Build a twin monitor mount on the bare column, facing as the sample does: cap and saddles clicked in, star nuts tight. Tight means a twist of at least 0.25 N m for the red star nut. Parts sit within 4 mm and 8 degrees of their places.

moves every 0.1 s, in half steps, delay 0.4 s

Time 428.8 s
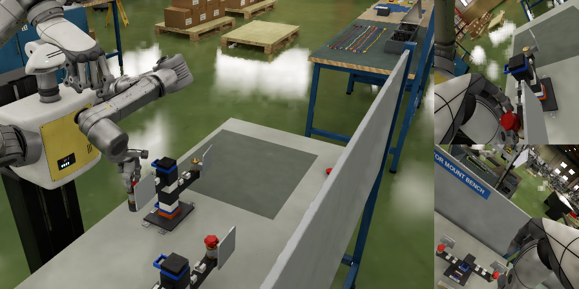C530 R439580440500600499586500449022t515524622i517578623m507547580r489543571e355590438 L440677500499600497491497400030t515474634i526427635m505428635r488454560e467609553

L501500502500514500500t503454479m500522490
Lt503454479
Lt503454479
Lt503454479
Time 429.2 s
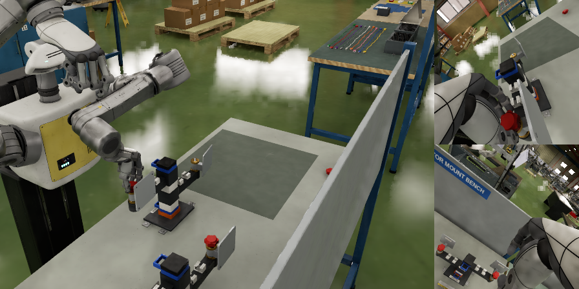C530 R439580440500600499586500449022t515524622i517578623m507547580r489543571e355590438 L440677500499600497474497404030t515474634i526427635m505428635r488454560e465607553

L501498504500506500500t503454479
L501498504498516500500t503454479
L501500504498524500500t502454479e502500500
L501500504500528500500t502454479e500494502
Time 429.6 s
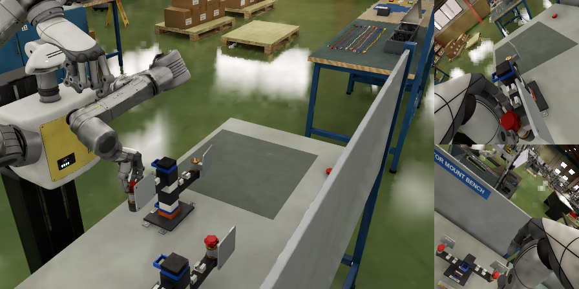C530 R439580440500600499586500449022t515524622i517578623m507547580r489543571e355590438 L440677500499600497468497405030t515474634i526427635m505428635r488454560e465607553

L501498504500530500500t502454479e493484504
L501498502498528500500t502454479m501522490e490480506
L501500502498524500500t502454479
Lt502454479i497524491
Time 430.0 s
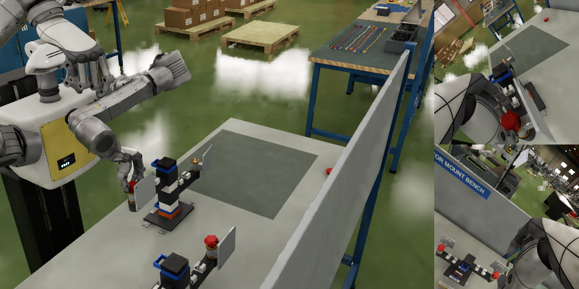C530 R439580440500600499586500449022t515524622i517578623m507547580r489543571e355590438 L440677500499600497459497409030t515474634i526427635m505428635r488454560e466607553

L501498502500506502500t502454479m499521491
Lt502454479
Lt502454479
L501500502498500500500t500470490i498514496m499513495
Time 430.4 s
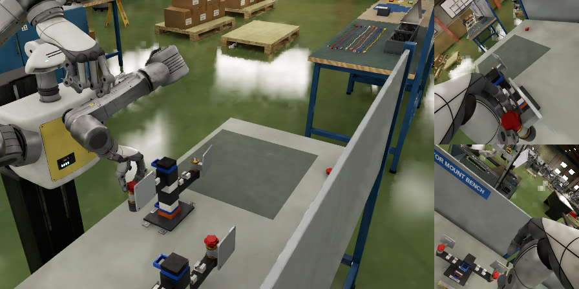C530 R439579440500600499586500449022t515524622i517578623m507547580r489543571e355590437 L440677501498600498441497419030t515474634i526427635m508428635r488454560e464604554

Lt500495499i500502499m500502499
L501498502498500500500t500501500i500499500m500499500
L500500502500498500500
L500500502500492500500i500499500m500499500
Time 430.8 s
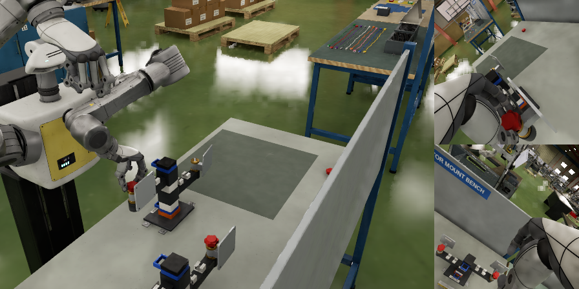C530 R439580440500600499586500449022t515524622i517578623m507547580r489543571e355590437 L440677501497600498440497420030t515474634i526427635m508428635r488454560e464604554

L500498502500482500500t500499500i500499500
L500498502498466500500t500503499i500496500m500497500e491496496
L499498504498448500500t499506499i500493500m500492500r500502504
L499498504500434500500m499491500r501501506e495498495
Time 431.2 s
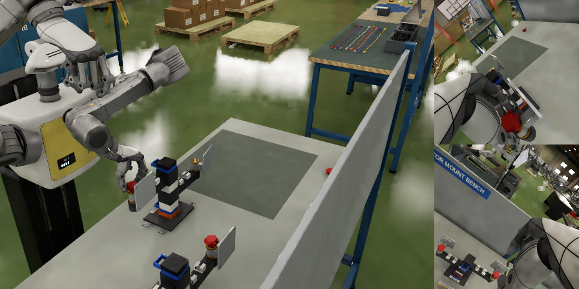C530 R439580440500600499586500449022t515524622i517578623m507547580r489543571e355590437 L440677501498600498442497418035t514477634i526425635m508426635r488454560e464604554

L500498502500422500500t500501500m499496500r501501506
L500498502500414500500i499500500r500501506e503498505
L499498504500414502500t500498501r500501505
L499498504500420502500i500501500e512496517
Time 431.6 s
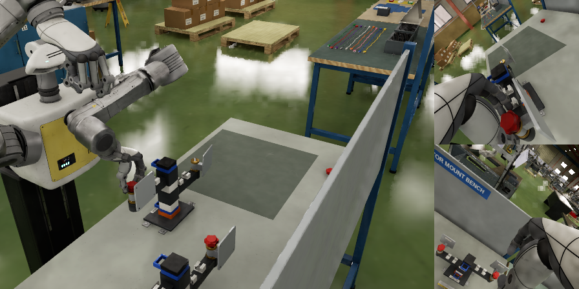C530 R439580440500600499586500449022t515524622i517578623m507547580r489543571e355590438 L440677501499600497470496405045t513481633i526420635m508420635r488455563e463603554

L499498504500434500500t500499500
L499498504500456500500t500499500
L499498504500480502500
L500498502
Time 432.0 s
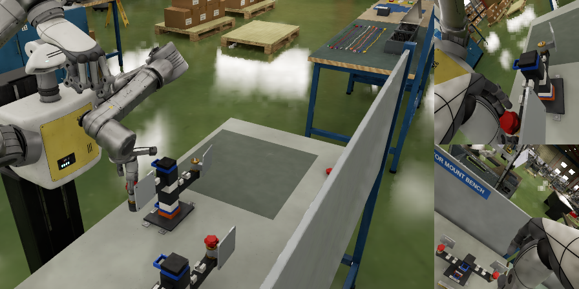C530 R439580439500600499586500449022t515524622i517578623m507547580r489543571e355590437 L440677500501600497526496403046t513481634i525419635m507418635r489456570e464602555

hold
L500500502500500500500
hold
L499498504t500497500i500502500m500503500
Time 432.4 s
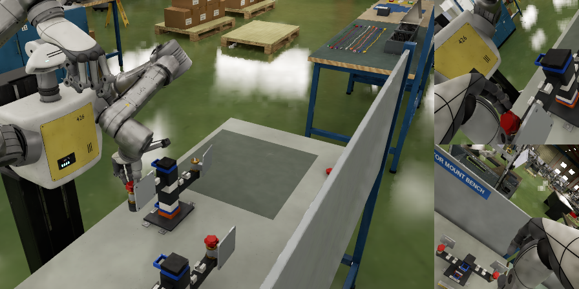C530 R439580440500600499586500449022t515524622i517578623m507547580r489543571e355590437 L440677501502600497558497418045t514480634i526419635m507418635r489456571e466601559

Lt501495500i500504500m500505500
Li500504500m500505500
Lt501496500i500504500m500505500
Lt500501500i500504500m500505500
Li500504500m499500500
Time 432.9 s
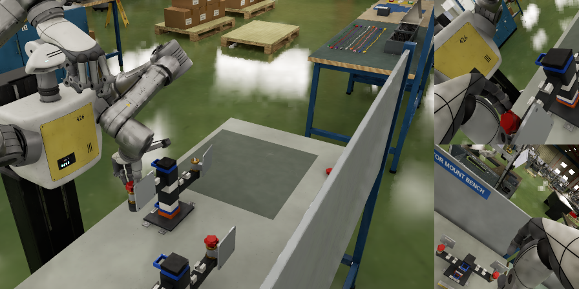C530 R439580440500600499586500449022t515524622i517578623m507547580r489543571e355590437 L440677500502600498558497418040t514477634i526421635m507421635r489456571e466601559

Li500504501m500499500
Lt501494499i499501500m500503499
Lt502475494i498510497m500512496r500500498
Lt503467490i498514495m499516494r500500497
Lt503468490i498515495m499516494r500500497
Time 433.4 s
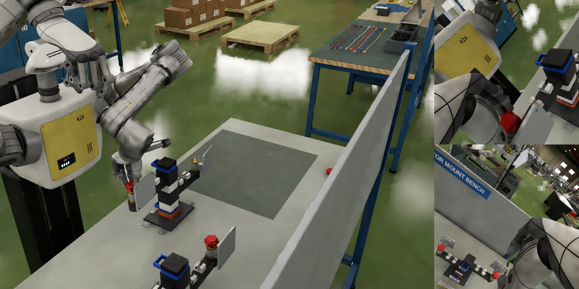C530 R439580440500600499586500449022t515524622i517578623m507547580r489543571e355590437 L440677501502600498558497418036t514478634i526426636m506424636r489456571e466601559

Lt503467489i498516495m499517494r500500497
Lt503466488i498517495m500518493r500500497
Lt503465487r500500497
Lt503464487r500499497
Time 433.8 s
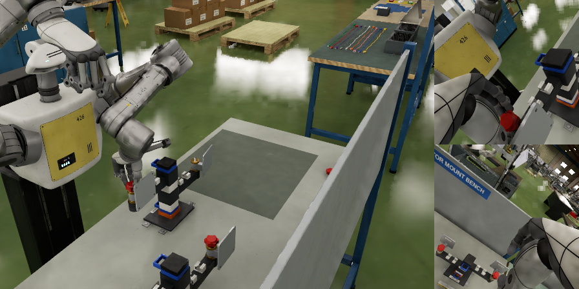C530 R439580440500600499586500449022t515524622i517578623m507547580r489543571e355590437 L440677500502600498558497418032t515474634i525427635m506426635r489456569e466601559

L499498504500504500500t504459483i497520493m499521491r500499497
L499498504500516500500t505456480i497522492m499523490r500499497e492502490
L497500503498524500500t505455480
L497500503498528500500t505455480i498523492r500499498
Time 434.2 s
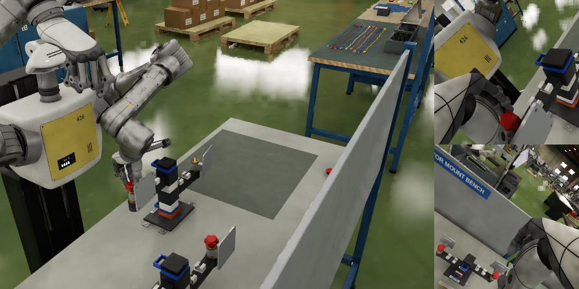C530 R439580440500600499586500449022t515524622i517578623m507547580r489543571e355590437 L440677500502600498558497419031t515474634i526427635m507426635r489456564e466601559

L499498504500530500500t504455480
L501498504500530500500t504455480r500499499e493506486
L503500505500524498500t504455479m500520491
L503498505500514498500t504455479
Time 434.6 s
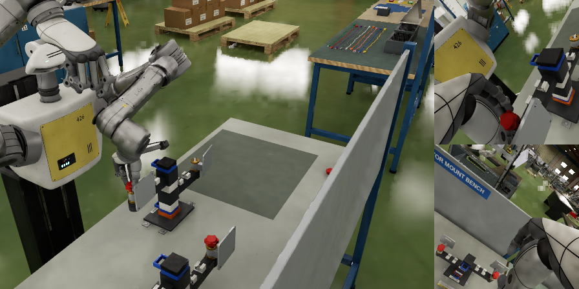C530 R439580440500600499586500449022t515524622i517578623m507547580r489543571e355590438 L440677500501600497545497411030t515474634i525427635m506427635r489455561e465601557

L503498505t504455479
Lt504455479
Lt504455480
L503498507498506500500t504455480
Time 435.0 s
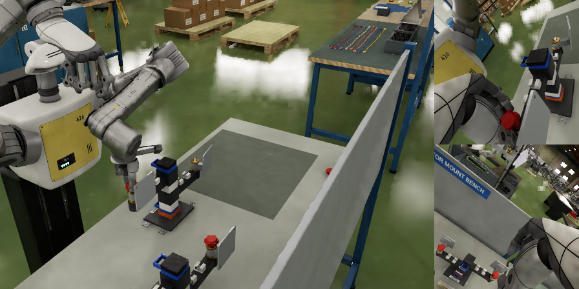C530 R439580440500600499586500449022t515524622i517578623m507547580r489543571e355590438 L439677500501600497531497405030t515474634i526426635m506429634r489454560e464602556

L503498507498516500500t504455480
L503498505500526500500t504455479
L501500504500530500500t504455480e494504488
L501500504499532498500t504455480
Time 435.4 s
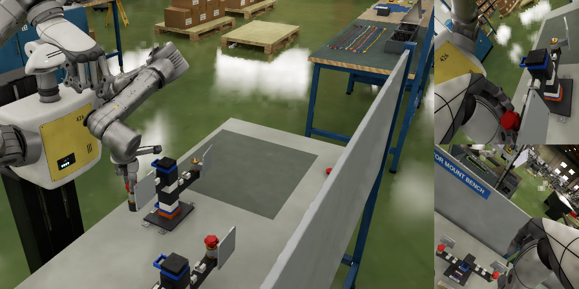C530 R439580440500600499586500449022t515524622i517578623m507547580r489543571e355590438 L440677500501600497529497404029t515473634i527427635m506428635r489454560e464602555

L503498505499532498500t504455479
L503498505500526500500t504455479
Lt504455479
Lt503455479
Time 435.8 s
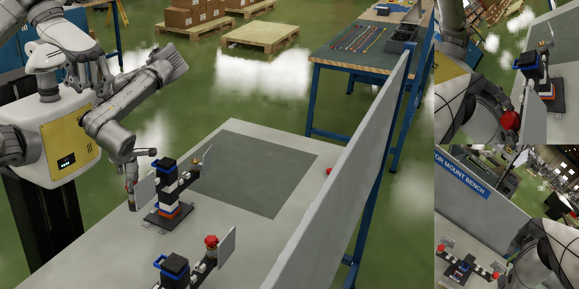C530 R439580440500600499586500449022t515524622i517578623m507547580r489543571e355590437 L440677500500600497511497401029t515473634i527427635m506428635r489454560e463602554

L503498505499504498500t503455479
Lt503455479
Lt503455479
L503498505500508500500t503455479
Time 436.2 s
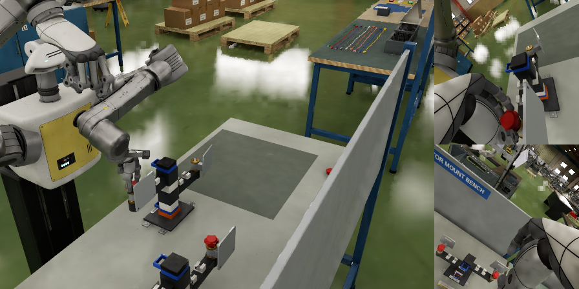C530 R439580440500600499586500449022t515524622i517578623m507547580r489543571e355590437 L440677500499600497500497400029t515473634i527427635m506428635r489454560e463603554

L503498505500518500500t503455479e497500497
L503498505498526500500t503455479
L503498505498530500500t503455479
L503498505498532500500t503455479i496524491
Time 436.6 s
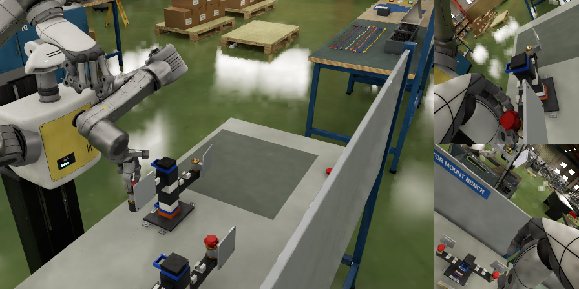C530 R439580440500600499586500449022t515524622i517578623m507547580r489543571e355590437 L440677500500600497499497400029t515473634i527427635m506428635r489454560e463603553

L501498504498534500500t503455479
L501498504500528500500t503455479e498500500
L503500505500516500500t503456480i495525491m500517492
Lt503456480m500516493
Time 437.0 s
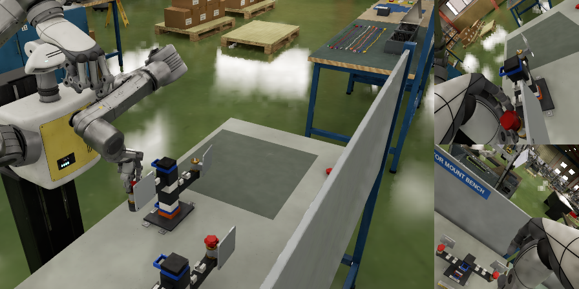C530 R439580440500600499586500449022t515524622i517578623m507547580r489543571e355590438 L440677500499600497481497402030t515473634i527427635m505428635r489454560e463603553

Lt502456480
Lt502456480
Lt500472490i498516495m500510496
Lt500495499i500503499m500502499
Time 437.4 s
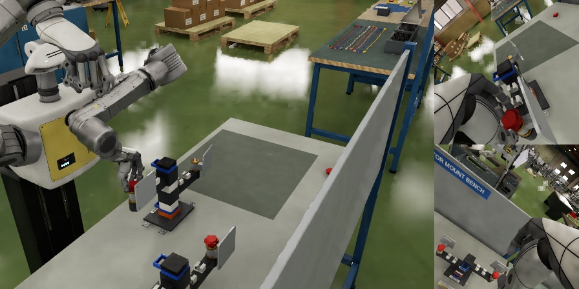C530 R439580440500600499586500449022t515524622i517578623m507547580r489543571e355590438 L439677500498600497468497405028t515473634i526426635m506431634r489454560e463603553

Lt500501500i500499500m500499500
L503500503
Li500499500m500499500
Lt500499500i500499500m500499500
Lt500502499i500496500m501496500
Lt499506499i499493500m501491500r500502504
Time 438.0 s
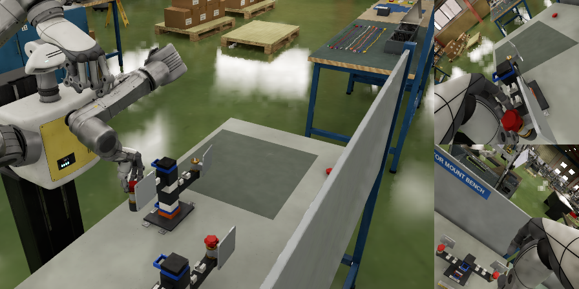C530 R439580440500600499586500449022t515524622i517578623m507547580r489543571e355590438 L439677501498600497468497405032t514475634i527425635m505429634r489454560e463603554

Lt499507500m502489501r500501506
Lt499504501m501493501r500501506
Lt500500501i500501500m500498501r500501506
Lm500501500r500501505
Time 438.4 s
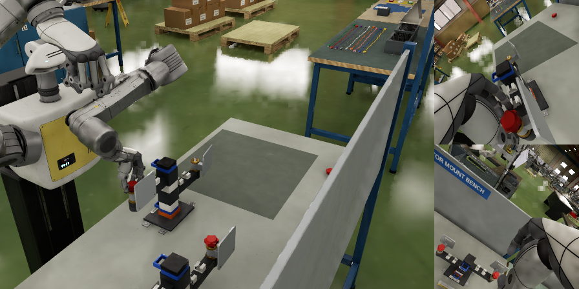C530 R439580440500600499586500449022t515524622i517578623m507547580r489543571e355590438 L440677500498600497468497405037t514477633i526422635m506426634r489454560e463603554

Lt500498500i500501500
hold
hold
hold
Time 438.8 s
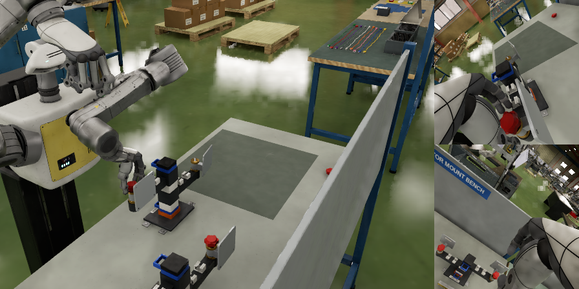C530 R439580440500600499586500449022t515524622i517578623m507547580r489543571e355590438 L440677500498600497468497405048t513482634i526418635m507417635r489456569e463603554

L500498502500474500500t500499500m500501500r500501501
L500498502500448500500t500495500i500502500m500502500r500501500
L500500502500434500500t500499500i500501500m500501500e501498502
L499500504500430500500
L499498504500438500500i500499500m500499500
L499498504500454500500r500500501e504498507
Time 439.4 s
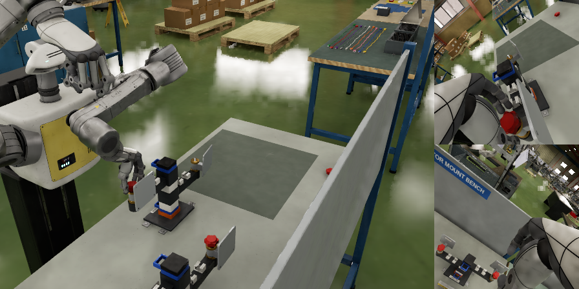C530 R439580440500600499586500449022t515524622i517578623m507547580r489543571e355590438 L440677501499600497475497403046t513481634i526418635m507418635r489456571e463603554

L499498504500476500500
hold
hold
L500498502
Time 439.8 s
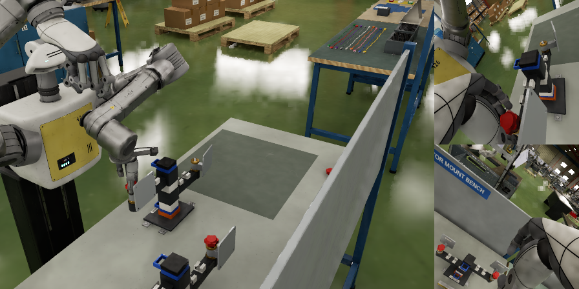C530 R439580440500600499586500449022t515524622i517578623m507547580r489543571e355590437 L440677501501600497528497404044t514479634i526419635m507419635r489457571e464602556

Lt500498500i500501500m500501500
Lt501495500i500504500m500505500
hold
Lt501496500i500504500m500505500
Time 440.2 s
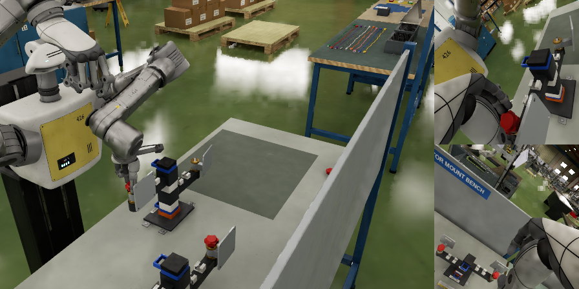C530 R439580440500600499586500449022t515524622i517578623m507547580r489543571e355590437 L440677500501600497534497406044t514479634i526419635m507419635r489457572e464601556

Lt500501500i500504500m500505500
Li500504500m500505500
Li500504500m500499500
Li500504500
Lt500498500i500499500m500502500
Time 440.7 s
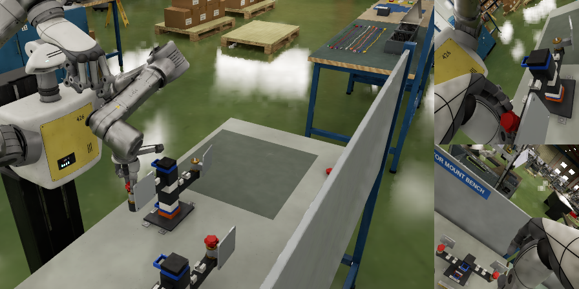C530 R439580440500600499586500449022t515524622i517578623m507547580r489543571e355590437 L440677500501600497534497406036t514477634i526425635m507425636r489457572e464601556

Lt502481496i499507498m499510497r500499498
Lt503470492i498513496m499516495r500500497
Lt502475493m499513495r500500497
Lt502471491i498514496m500515494r500500497
Lt503467488i498516495m500517493r500500497
Lt503466488i498517495m500518493r500500497
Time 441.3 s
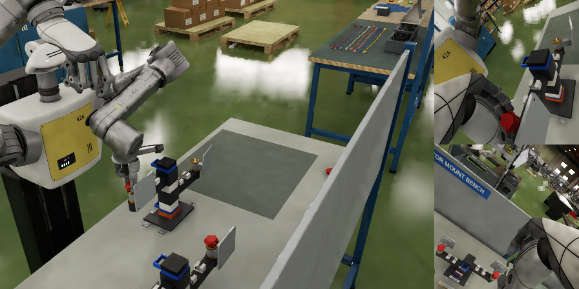C530 R439580440500600499586500449022t515524622i517578623m507547580r489543571e355590437 L440677500501600497534497406033t514475634i526427635m507426635r489456571e464601556

Lt503466488r500500497
Lt503463486i497518494m499520492r500499497
Lt505457481i497522492m499523490r500499497
L499498504498510500500t505455480i497523492r500499497
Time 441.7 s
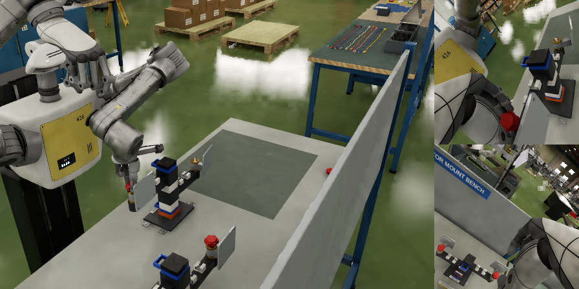C530 R439580440500600499586500449022t515524622i517578623m507547580r489543571e355590437 L440677500501600497534497406031t515474634i526427635m507426635r489457566e464601556

L499498504498522500500t505455480m499524489r500499498
L499498504500528500500t505455480r500499498
L500498502500530500500t505455480r500498499
L500498502500530500500t505456480e492504490
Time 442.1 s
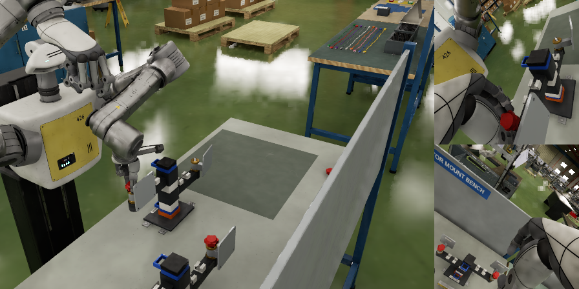C530 R439580440500600499586500449022t515524622i517578623m507547580r489543571e355590437 L440677500501600497532497405031t515474634i527428635m507426635r489456562e464602556

L501498504500528500500t505455479m500522490
L501498504498518500500t505455479i496524491m500521490
Lt504455480m500520491
Lt504455480i496525491
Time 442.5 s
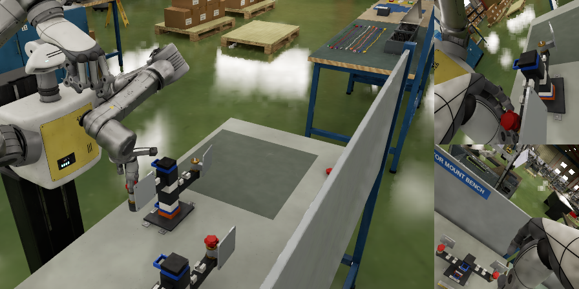C530 R439580440500600499586500449022t515524622i517578623m507547580r489543571e355590438 L440677500500600497512497401030t515474634i527427635m506428635r489453560e463603554

L503498503t504455480
L503498503500504498500t504455480
L503498503500514500500t504455480
L503498503498524500500t504455480
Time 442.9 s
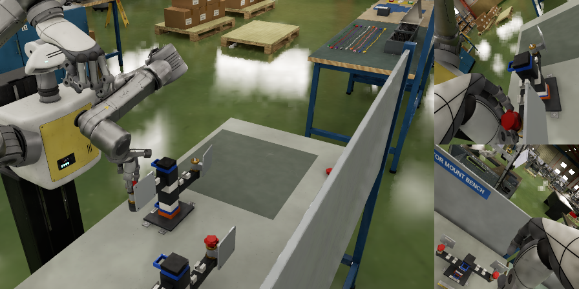C530 R439580440500600499586500449022t515524622i517578623m507547580r489543571e355590438 L439677500499600497505497400030t515474634i526427635m506429635r489453560e463603554

L503498503498530500500t504455480m500519491e499500498
L503498503498532500500t504455479
L503498503498530500500t504455479
L503498505498528500500t504456480
L503498505498520500500t504455480
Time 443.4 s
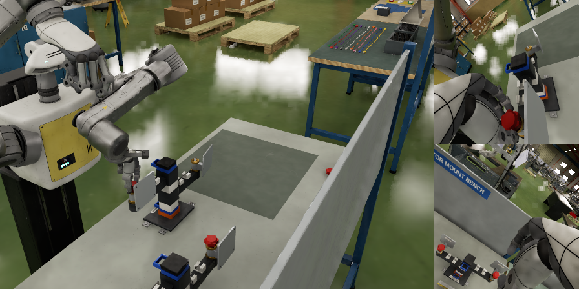C530 R439580440500600499586500449022t515524622i517578623m507547580r489543571e355590438 L439677500499600497494497400030t515474634i526426635m506429635r489453560e463603553

Lt503456480i496526490m500517492
Lt503456480m500516493
Lt503456480
Lt502465487i496520494m500512495
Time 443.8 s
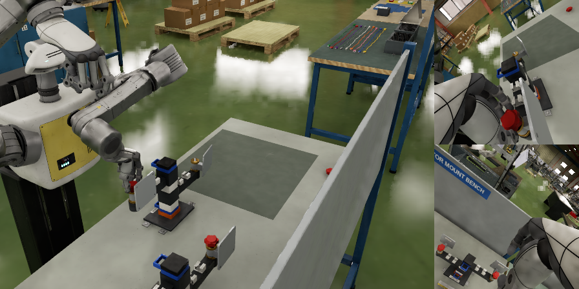C530 R439580440500600499586500449022t515524622i517578623m507547580r489543571e355590438 L439677500498600497475496403028t515473634i527426635m506431634r489453560e463603554

Lt500488497i498507498m500504498
Lt500501500i500499500m500499500
hold
Li500499500m500499500
L504500501500500498500t500499500i500499500
Lt500501500i500497500m500498500
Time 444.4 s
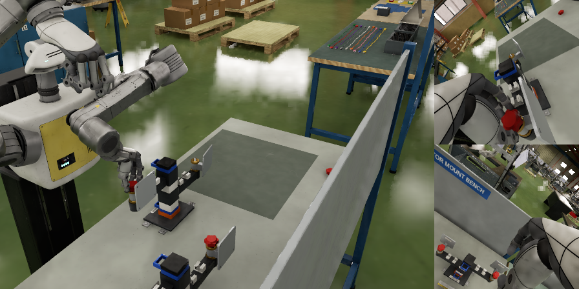C530 R439580440500600499586500449022t515524622i517578623m507547580r489543571e355590438 L439677501498600497473496404030t515474634i527426635m506430634r489453560e463603554

L501498502t499505499i500494500m501493500r500501503
Lt499507499i499493500m501489500r500501506
Lt499504500i499496500m501489501r500501506
Lt500500501i499500500m500496501r500501506
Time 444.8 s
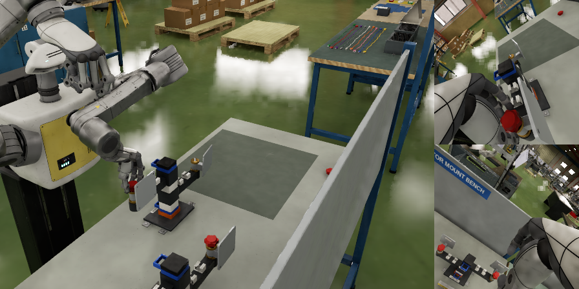C530 R439580440500600499586500449022t515524622i517578623m507547580r489543571e355590438 L440677500499600497473497404034t514476634i527423635m506428634r489453560e463603553

Lm500501501r500502504
Lr500502504
hold
hold
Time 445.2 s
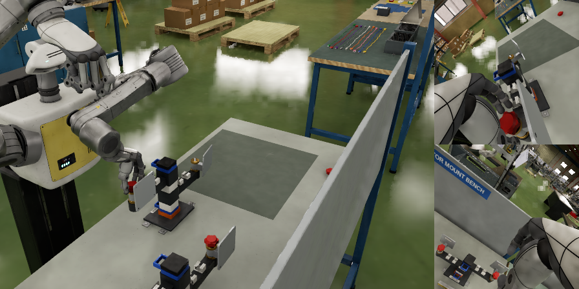C530 R439580440500600499586500449022t515524622i517578623m507547580r489543571e355590438 L440677500499600497473497404049t513482634i526418635m507416635r489455567e463603553

hold
L500498502500466500500t500499500e498498500
L499498504500432500500
L498498501500414500500e504496509
L500500502500408502500
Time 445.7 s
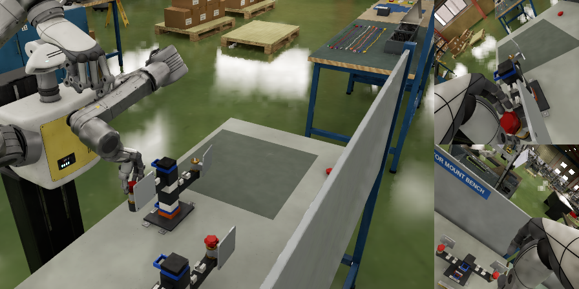C530 R439580440500600499586500449022t515524622i517578623m507547580r489543571e355590438 L440677500499600497473497404046t513480634i526419635m507418636r489457571e463603553

L499498504500420502500e513494522
L499498504500440500500
L499496504500466500500
hold
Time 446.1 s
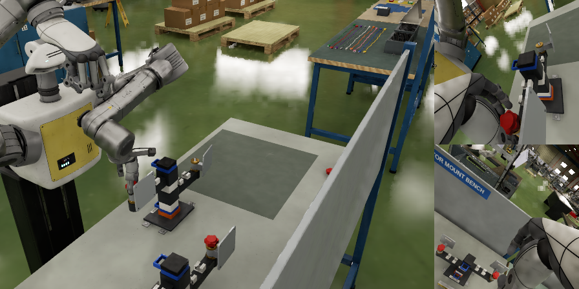C530 R439580440500600499586500449022t515524622i517578623m507547580r489543571e355590437 L440677500501600497524497403045t514480634i526419635m507418636r489457571e463602554

L500500502
hold
hold
hold
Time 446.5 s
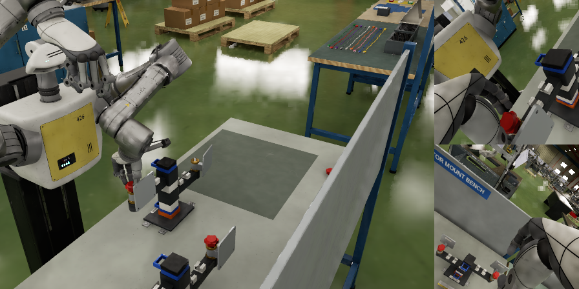C530 R439580440500600499586500449022t515524622i517578623m507547580r489543571e355590437 L440677501502600498558497419045t514480634i526419635m507418636r489457571e465601558

hold
L501498502
hold
Lt500501499
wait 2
Lt500498500i500503500m500504500
Lt500497501i500505500m500505500
Lm500505500
Lt500497500i500505500m500505500
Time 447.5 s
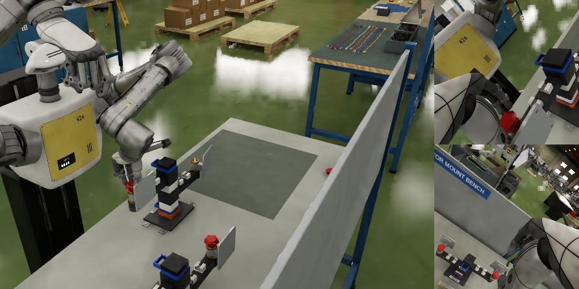C530 R439580440500600499586500449022t515524622i517578623m507547580r489543571e355590437 L440677500502600498557497418043t514478633i526419635m507418636r489457571e466601558

Lt501496500i500505500m500501500
Lt500499500i499500500m500501500
Lt501482495i499507498m500509496r500500498
Lt504465488i498516495m500517493r500500497
